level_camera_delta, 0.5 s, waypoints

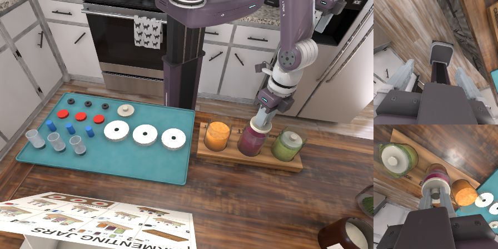R 271 469 429, 1 100 -1, -83 0 -56, 21. L 493 341 766, 0 100 0, -77 0 -63, 94. Base. Camera 641, 6 76 64, 100 -8 0

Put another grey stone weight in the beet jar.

R499509500500500500491 L500500500500500500500 B500500500
